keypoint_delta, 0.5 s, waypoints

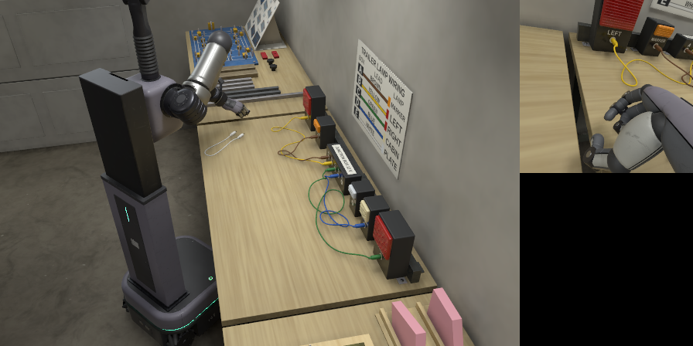R -113 991 1822, 27 84 47, 87 0 -50, 12, tips 15 22 91, 14 57 92, 5 36 62, -9 34 55. Base. Camera 1845, -2 59 81, 100 4 0

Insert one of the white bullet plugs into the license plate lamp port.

R500500501496500502503500497t500500500i500500500m500500501r500500500 B459483500
